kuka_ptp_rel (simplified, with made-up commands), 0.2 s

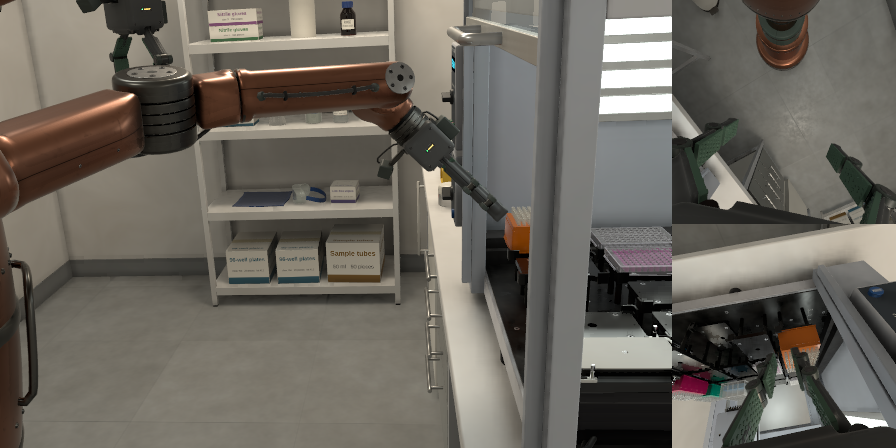R joints 110 -8 118 51 62 48 -155, 904 -247 164, 52 -47 -71, 64 77 -4, 27. L joints 121 65 -86 89 -59 100 -129, 504 153 349, 0 0 -100, 0 100 0, 138. Torso joints 362. Camera 21 -922 498, 60 74 -31, 76 -64 -5

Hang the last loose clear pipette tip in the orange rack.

R: PTP_REL {A1 4.58, A2 -5.40, A3 3.52, A4 10.30, A5 1.68, A6 -2.32, A7 -3.99}
R: GRIP(40.0)
L: PTP_REL {A1 0.00, A2 -0.08, A3 -0.01, A4 -0.07, A5 -0.01, A6 0.01, A7 0.00}
